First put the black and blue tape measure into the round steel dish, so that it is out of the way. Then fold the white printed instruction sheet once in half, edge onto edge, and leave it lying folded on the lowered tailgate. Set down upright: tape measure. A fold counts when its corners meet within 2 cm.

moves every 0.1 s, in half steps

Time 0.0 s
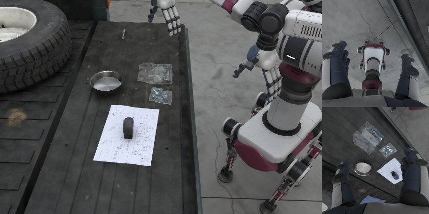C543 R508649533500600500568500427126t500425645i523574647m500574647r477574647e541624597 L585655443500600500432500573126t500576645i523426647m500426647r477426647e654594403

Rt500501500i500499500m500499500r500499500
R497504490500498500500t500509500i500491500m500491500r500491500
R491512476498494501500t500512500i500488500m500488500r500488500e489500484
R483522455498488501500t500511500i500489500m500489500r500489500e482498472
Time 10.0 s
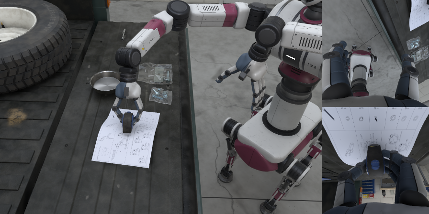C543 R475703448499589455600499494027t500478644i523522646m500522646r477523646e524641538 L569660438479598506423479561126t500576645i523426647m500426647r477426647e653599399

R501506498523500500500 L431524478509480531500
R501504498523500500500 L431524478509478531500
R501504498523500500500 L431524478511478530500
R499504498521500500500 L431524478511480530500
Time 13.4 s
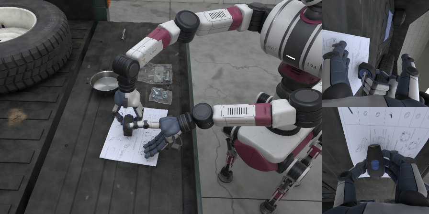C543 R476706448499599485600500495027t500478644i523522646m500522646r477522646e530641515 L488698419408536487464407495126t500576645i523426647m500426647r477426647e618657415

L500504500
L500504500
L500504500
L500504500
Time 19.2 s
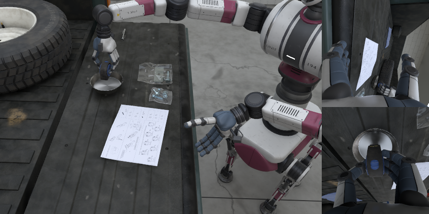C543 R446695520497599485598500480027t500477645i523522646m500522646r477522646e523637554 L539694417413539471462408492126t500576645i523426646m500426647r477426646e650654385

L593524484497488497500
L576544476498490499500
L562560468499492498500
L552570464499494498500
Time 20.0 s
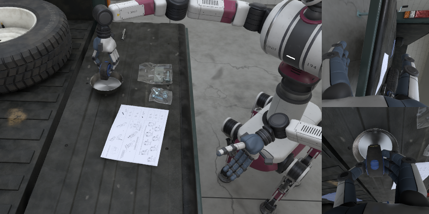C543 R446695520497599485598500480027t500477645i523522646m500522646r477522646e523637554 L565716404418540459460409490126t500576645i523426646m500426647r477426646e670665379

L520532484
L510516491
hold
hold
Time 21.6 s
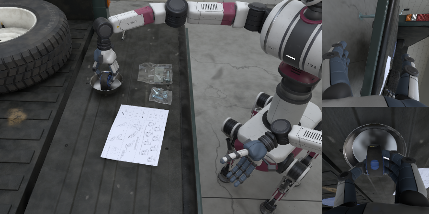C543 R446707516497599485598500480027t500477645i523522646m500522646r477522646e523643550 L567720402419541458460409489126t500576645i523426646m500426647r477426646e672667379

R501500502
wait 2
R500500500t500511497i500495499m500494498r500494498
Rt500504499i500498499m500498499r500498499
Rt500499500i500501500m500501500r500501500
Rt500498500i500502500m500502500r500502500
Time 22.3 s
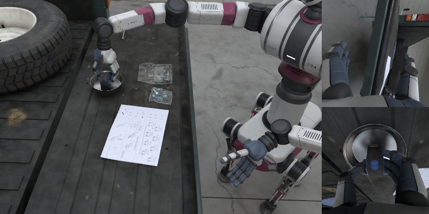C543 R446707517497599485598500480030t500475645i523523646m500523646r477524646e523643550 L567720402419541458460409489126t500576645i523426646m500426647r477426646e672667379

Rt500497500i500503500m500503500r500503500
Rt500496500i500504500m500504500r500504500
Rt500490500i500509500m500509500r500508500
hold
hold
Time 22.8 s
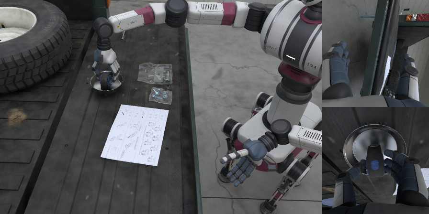C543 R445707517497599485598500480041t500470645i523529646m500529646r477529646e523643550 L567720402419541458460409489126t500576645i523426646m500426647r477426646e672667379

Rt500497500r500503500
hold
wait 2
Li500495498r500496499
Li500488494r500488495
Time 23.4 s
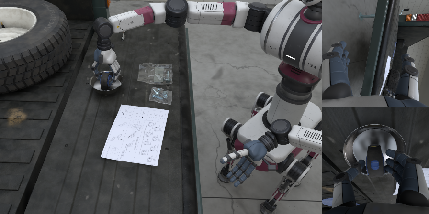C543 R446707517497599485598500480050t500466645i523533646m500533646r477533646e523643550 L567720402419541458460409489126t500576645i523425646m500426647r477425646e672667379

Li500481490r500481490
Li500480488r500482489
Li500482488r500487491
Li500488491r500488491
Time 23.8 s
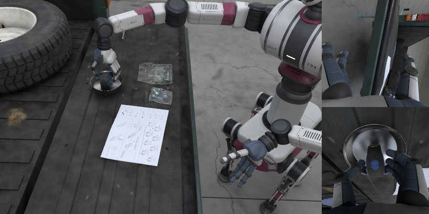C543 R446707517497599485598500480050t500466645i523533646m500533646r477533646e523643550 L567720402419541458460409489126t500576645i523402633m500426647r477404635e672667379

hold
hold
R500482500t500495500i500505500m500504500r500504500 L499500504t500496500m500504500
R500464500t500487500i500513500m500513500r500513500 L500500506t500488500m500512500
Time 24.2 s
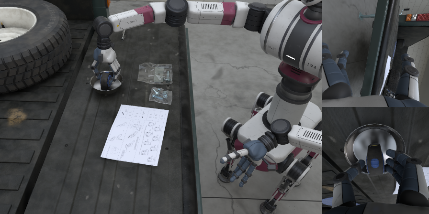C543 R445704517497599485598500480053t500464645i523535646m500534646r477534646e523643550 L567720402419541458460409489126t500574645i523398629m500428647r477397629e672667379

R500446500t500479500i500521500m500521500r500521500
R501440498t500475500i500526500m500526500r500526500 L501500502t500490499m500511499
R505444490501496502500t500471500i500523501m500523501r500523501 Lt500492499m500511499
R511458480499492504500t500476500i500518501m500518501r500518501 Lt500493500m500511500
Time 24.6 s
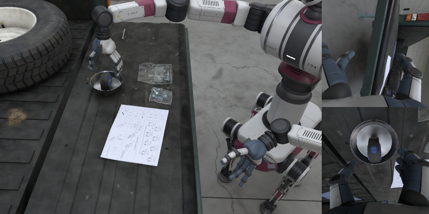C543 R446693515496599485598501482108t500437646i523563647m500563647r477563647e523637551 L567720403419541458460409489100t500561645i523398629m500444646r477397629e671668379

R515476471496482507500t500483499 Lt500493500m500512500
R517490464495474512500t500492499i500509499m500509499r500509499 Lt500493500m500513500
R521498459494470514500t500496499 Lt500493500m500512500
R524500454492468515500 Lt500492500m500512500
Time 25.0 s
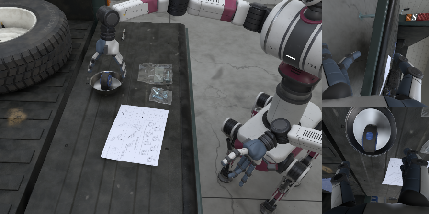C543 R450691507491598481600510500126t500425645i523573647m500573647r477573647e524634558 L567720403419541458460409489079t500554645i523398629m500458646r477397629e671668379

R526500451492468515500 Lt500491500m500512500
R527500449492468515500 Lt500491500m500512500
R525500449492468515500 Lt500491500m500505500
R525500449492468515500 Lt500491500m500505500
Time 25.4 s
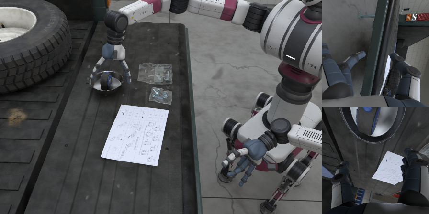C543 R455691496485595472595521523126t500424645i523574647m500574646r477574647e525634563 L567720403419541458460409489059t500545645i523398629m500468647r477397629e671668379

R526502451492468517500 Lt500491500m500504500
R526502451494468516500 Lt500489500
R525500449494468514500 Lt500489500m500502500
R525500449492468515500 Lt500497499i500501501m500506499
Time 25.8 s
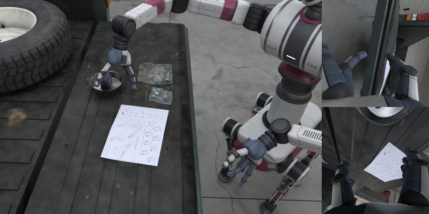C543 R461691485482592464584533543126t500424645i523574647m500574646r477574647e525634565 L567720403419541458460409489045t500534645i523398629m500472647r477397629e671668379

R524502452492468515500 Lt500490497i500505504m500517495r500503502
R524502452494468514500 Lt500498500i500500499m500502500r500501500
R525500449494468514500 Lt500491498i500502502m500507498r500501501
R525500449492466517500 Lt500499501i500497497m500490503r500498498
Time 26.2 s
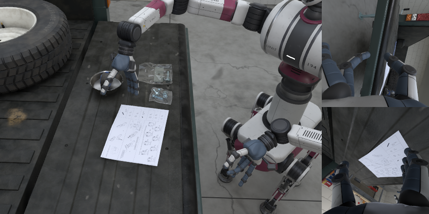C543 R466691474481587455567545559126t500424645i523574647m500574646r477574647e525635564 L567720403419541458460409489031t500529644i523399630m500480645r477398630e671668379

R524500452492468517500
R523502450492468515500 Lm500492502
R525502449494468514500 Li500497497r500498498
R524502452494468514500 Li500496496r500498498
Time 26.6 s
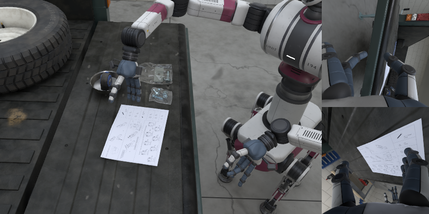C543 R470691465483584448549553569126t500424645i523574646m500574646r477574647e524637562 L567720403419541458460409489039t500529645i523401632m500473647r477402633e671668379

R524500452492468515500 Li500496496
R520502455492468515500 Li500496496
R517504464494470514500 Li500496496
R511504474494472514500 Li500496496r500497498
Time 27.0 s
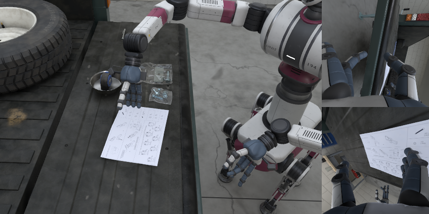C543 R475691455487579440523562575126t500424645i523574646m500574646r477574647e523639558 L567720403419541458460409489040t500529645i523401632m500472647r477403634e671668379

R511508480495476512500
R509512481496484507500 Lr500496496
R509520479497492503500 Lr500496496
R510530478 Li500496496r500497497
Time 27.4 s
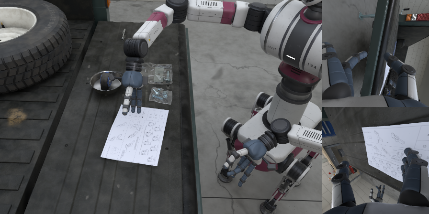C543 R477695450490577436512564576126t500424645i523574646m500574646r477574647e523642556 L567720403419541458460409489040t500529645i523401633m500472647r477399630e671668379

R508538483
R505542490
R501540498 Li500496496
R500534500
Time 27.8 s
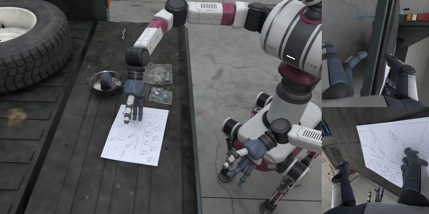C543 R478703449490577436512564576126t500424645i523574646m500574646r477574647e523645554 L567720403419541458460409489040t500529645i523402633m500472647r477398629e671668379

R500522500
R500508500 Li500496496
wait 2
L500500500
R500502500 Li500496496
hold
R500504500
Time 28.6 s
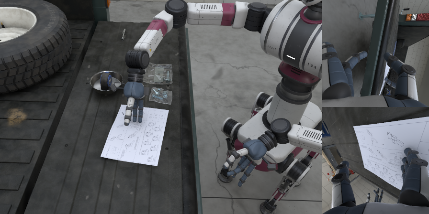C543 R478705449490577437512564576126t500424645i523574647m500574647r477574647e523646553 L567720403419541458460409489040t500529645i523402633m500472647r477398629e671668379

hold
Li500496496
hold
R500504500
hold
Li500496496
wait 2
R511504488500494500500
R526504474500490500500i500502500r500501500 Li500496497
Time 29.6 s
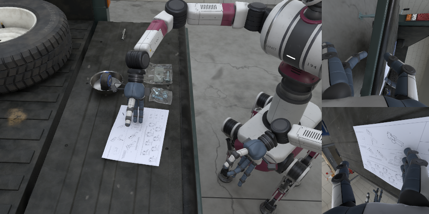C543 R480705447492577437510564576126t500424645i523574647m500574647r477574647e523646553 L567720403419541458460409489040t500529645i523403634m500472647r477398629e671668379

R537504460498486501500m500501500
R542504457498482501500m500501500
R543504454498482501500 Li500496496
R545504452498482499500
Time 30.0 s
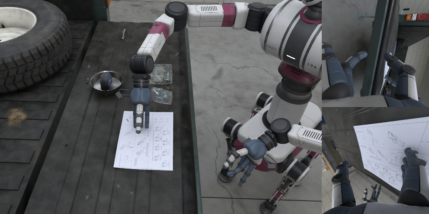C543 R488705438498577436501564577126t500424645i523575647m500575647r477575647e523646547 L567720403419541458460409489040t500529645i523400632m500472647r477398629e671668379

R546504451498482499500m500499500 Li500496497
R545504454498480499500i500500499
R545504454498480499500
R545504454498482499500 Li500499499
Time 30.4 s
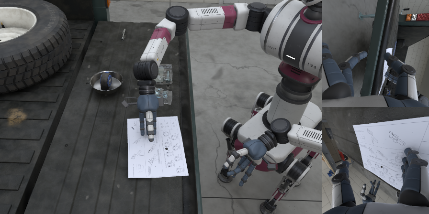C543 R498705429508577437490564577126t500424645i523574646m500573647r477575647e523648539 L567720403419541458460409489040t500529645i523397629m500472647r477398629e671668379

R546504451498482499500r500499500
R543504452498482499500
R538504460498484499500i500500501
R530504468498488501500
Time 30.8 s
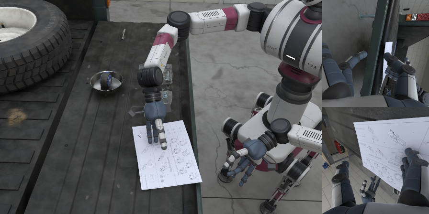C543 R506705421515577438481564575126t500424645i523575646m500573647r477573647e524649531 L567720403419541458460409489040t500529645i523398629m500472647r477398629e671668379

R517504480m500501500
Ri500499500
hold
hold
hold
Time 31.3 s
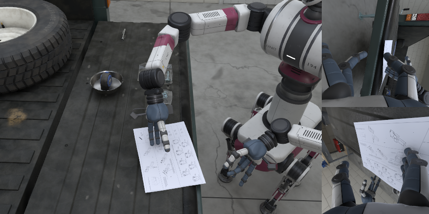C543 R507705419516577439480564575126t500424645i523574647m500574647r477574647e525649529 L567720403419541458460409489040t500529645i523398629m500472647r477398629e671668379

R510504499
R518504499
R514504498r500501500
R506504498
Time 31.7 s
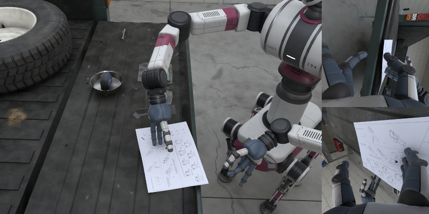C543 R510705419516577438480564574126t500424645i523574647m500573647r477574647e525649530 L567720403419541458460409489040t500529645i523398629m500472647r477398629e671668379

Rm500502499
hold
hold
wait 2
R499490504493500498500
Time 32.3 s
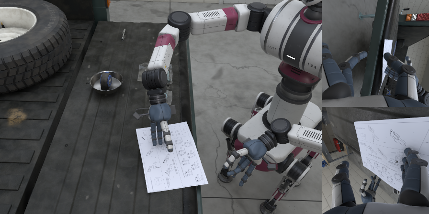C543 R510705419516577439480564575126t500424645i523574647m500574647r477574647e525649529 L567720403419541458460409489040t500529645i523398629m500472647r477398629e671668379

R496476509487502498500
R495474518482502497500m500500501
R496482528480502495500m500499500
R492490546475502493500
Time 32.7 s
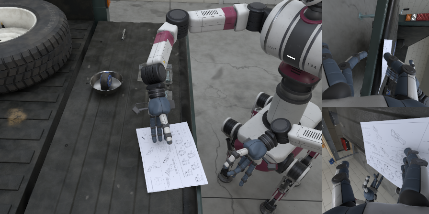C543 R509701421517571432482570569126t500424645i523574647m500575646r477574647e523650538 L567720403419541458460409489040t500529645i523398629m500472647r477398629e671667379

R488492560471504492500m500499500 L498502499
R486494568469504492500 L486500494500502500500
R489494570467504493500 L473498485
R488496568467502493500 L463500479500504500500
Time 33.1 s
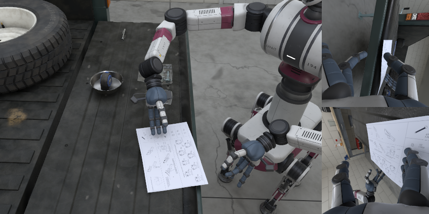C543 R507698435518552416488586550126t500424645i523574647m500574646r477574647e524658558 L564720401418541459460409490040t500529645i523398629m500472647r477398629e670667379

R488494566469502492500 L459500479500506500500
R491496555473502493500 L456500477500506500500
R493498540476502494500 L457500475500506500500
R495504526484502496500 L460498478
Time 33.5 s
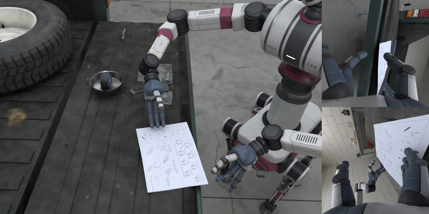C543 R505697447518533407493594532126t500424645i523574647m500574647r477574647e528666572 L555720396417541462460409492040t500529645i523398629m500472647r477398629e667665380

R497508518491500496500 L464498483500504500500
R497510511 L468496490
R498516509496500499500 L473496493
R500518506 L474492495
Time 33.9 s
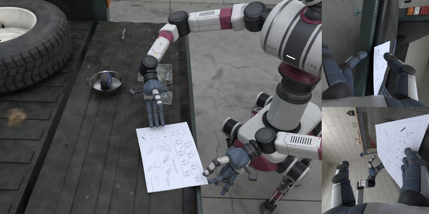C543 R504699450518528406494596527126t500424645i523574647m500574647r477574647e530670575 L548719394416540464459409492040t500529645i523398629m500472647r477398629e662664381

R499518504498500499500 L476490495
R498510501498500499500 L478488496
R500508500r500501499 L484488496
L487486498
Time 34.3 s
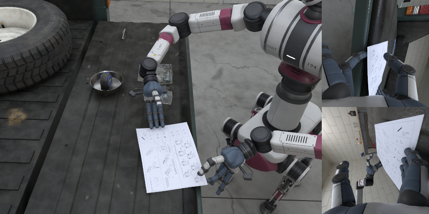C543 R504701451518526405495596526126t500424645i523574647m500572647r477571648e530671575 L544716393416540464459409492040t500529645i523398629m500472647r477398629e659663382

Rm500503499r500503498 L489486499
Rm500504498r500504498 L494490500
Rm500505498r500505498 L498496499
Rr500506498
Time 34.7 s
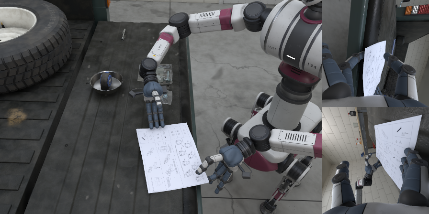C543 R504701451518526405495596526126t500424645i523574647m500571647r477571647e530671575 L542714393416540464459409492040t500529645i523398629m500472647r477398629e658661382

Rm500506498
Rm500506498r500506498
Rm500507497r500507498
hold
Rm500507497
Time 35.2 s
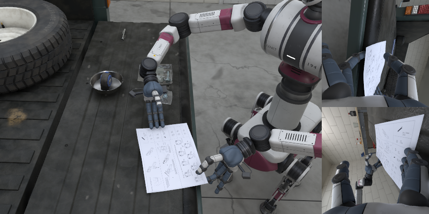C543 R504701451518526405495597526126t500424645i523574647m500572647r477572648e530671575 L542714393416540464459409492040t500529645i523398629m500472647r477398629e658661382

Rm500507497r500507497
Rr500508497
Rm500508497 Lt500496500m500505500
Rr500508496 Lt500495500
Rr500509496 Lm500505500
Lt500495500m500506500
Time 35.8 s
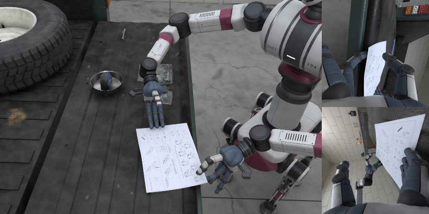C543 R504700451518526405495597525126t500424645i523574647m500573647r477573647e530671575 L542714393416540464459409492032t500526645i523398629m500477647r477398629e658661382

Rm500508496r500509496 Lt500495500m500505500
Lt500495500m500506500
Rm500508496 Lt500495500m500506500
Rr500509495 Lt500495500m500506500
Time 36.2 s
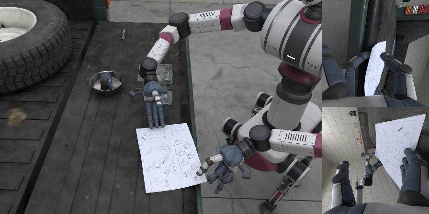C543 R504700451518526405495597525126t500424645i523574647m500573647r477573647e530671575 L542714393416540464459409492021t500521645i523398629m500483647r477398629e658661382

Lt500495500m500506500
Rm500509497 Lt500495500m500506500
Rr500510496 Lt500495500m500506500
Lt500495500m500506499
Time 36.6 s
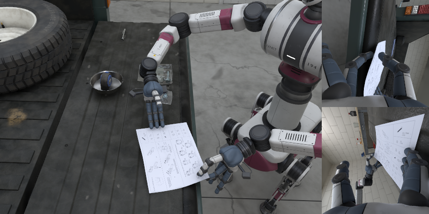C543 R504700451518526405495597525126t500424645i523574647m500574647r477574646e530671575 L542714393416540464459409492009t500515645i523398629m500489647r477398629e658661382

Lt500495500m500506499
Lt500495500m500506500
Rm500509495 Lt500495500
Lt500495500m500505500
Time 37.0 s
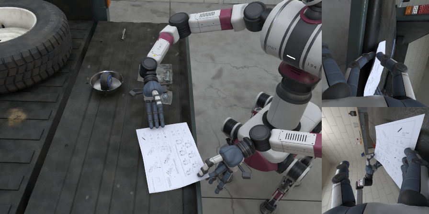C543 R504700451518526405495597525126t500424645i523574647m500574647r477574647e530671575 L542714393416540464459409492000t500511645i523398629m500494647r477398629e658661382

Lt500494500m500506499
Lt500493499
Lt500495498m500508497r500500501
Lt500490496i500504504m500516493r500504503
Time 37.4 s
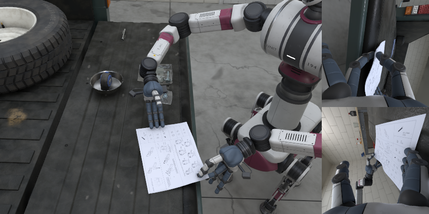C543 R504700451518526405495597525126t500424645i523574647m500574646r477574647e530671575 L542714393416540464459409492000t500510647i523398629m500494649r477397629e658661382

Lt500486493i500506505m500522489r500506505
Li500506505r500509507
Li500506505r500506505
Li500506505r500504503
